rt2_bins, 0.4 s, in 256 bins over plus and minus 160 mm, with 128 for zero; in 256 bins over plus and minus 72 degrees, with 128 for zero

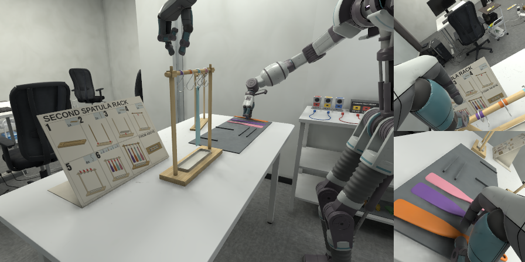R 507 -491 13, 0 3 -100, 26 97 3, 0, tips 24 43 133, 27 71 135, 9 55 79. L 695 375 450, 0 0 -100, -98 19 0, 7, tips 22 -38 153, 24 -77 155, 8 -54 93. Base. Camera 420 1089 420, 27 -91 -30, -96 -28 -1

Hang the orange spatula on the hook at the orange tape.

0 128 128 136 128 128 128 255 128 128 128 128 128 128 128 128 128 128 128 128 128 128 128 242 128 128 128 128 128 128 128 128 128 128 128 128
